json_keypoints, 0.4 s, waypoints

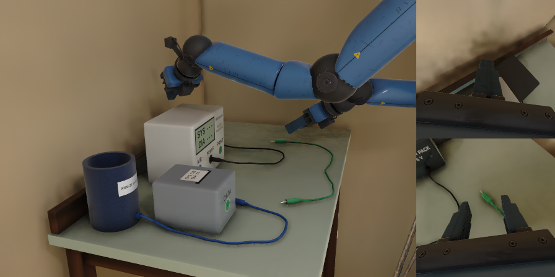R 453 -195 66, 78 -27 -57, -33 -94 -1, 51. L 769 2 193, 62 -52 -59, -65 -76 0, 0. Base. Camera 251 1019 421, 36 -88 -31, -93 -36 -4
{"right": {"points": [359.7, -163.0, 134.4, 464.6, -161.6, 66.1, 441.1, -228.9, 65.8]}, "left": {"points": [694.5, 64.9, 263.0, 762.1, -5.6, 192.6, 775.0, 9.7, 192.6]}, "base": [0.0, 0.0, 0.000]}

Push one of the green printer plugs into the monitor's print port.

{"right": {"points": [397.3, -181.9, 108.0, 501.7, -176.0, 39.1, 481.2, -244.3, 39.2]}, "left": {"points": [694.9, 65.0, 262.7, 762.4, -5.5, 192.2, 775.4, 9.7, 192.2]}, "base": [-0.2, 0.1, 0.000]}
